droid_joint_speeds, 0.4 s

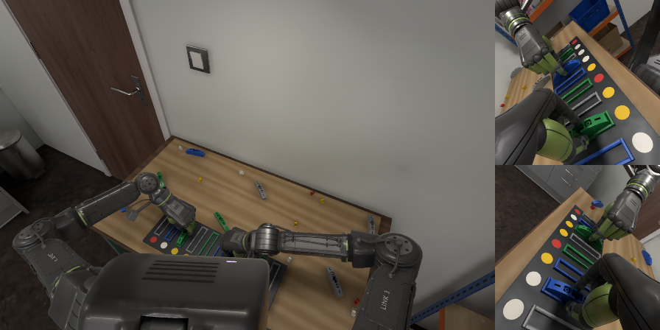R joints 82 19 -104 115 58 -42 28, 328 98 47, 2 4 -100, 17 98 4, 4, tips 16 33 124, 16 59 125, 7 45 63, -10 43 56, -22 41 51. L joints 34 71 -44 107 111 -73 -75, 356 280 47, 0 -5 -100, 12 99 -5, 3, tips 16 -35 124, 16 -60 125, 7 -45 62, -10 -43 56, -22 -41 51. Torso joints 390. Base. Camera 8 -79 883, 63 23 -74, 33 -94 -1

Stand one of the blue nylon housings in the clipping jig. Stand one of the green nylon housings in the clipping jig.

[0.00, 0.00, 0.00, 0.00, 0.00, 0.00, 0.00, 0.86, -0.004, -0.039, 0.007, -0.005, 0.039, 0.007, 0.000, -0.002, 0.004, 0.001, -0.002, 0.005, 0.000, 0.000, 0.000, 0.00, 0.00, 0.00, 0.00, 0.00, 0.00, 0.00, 0.87, -0.004, 0.040, 0.006, -0.003, -0.039, 0.006, 0.000, 0.001, 0.006, 0.000, 0.002, 0.003, 0.000, 0.000, 0.000, 0.000, 0.000, 0.000, 0.000]
